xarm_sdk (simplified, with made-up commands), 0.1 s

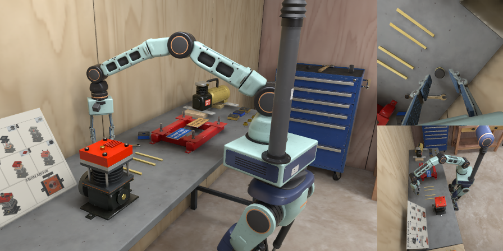R 603 313 80, 1 0 -100, 47 88 0, 54. Base. Camera -493 1010 605, 63 -70 -34, -74 -67 2
arm.set_servo_cartesian([603.4, 313.4, 80.3, 179.8, 0.4, 152.1])
arm.set_gripper_position(334)
base.move(0.0, 0.0, 0.0)

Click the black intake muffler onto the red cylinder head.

arm.set_servo_cartesian([603.2, 313.5, 77.4, 179.8, 0.5, 152.1])
base.move(-0.2, 0.1, 0.0)
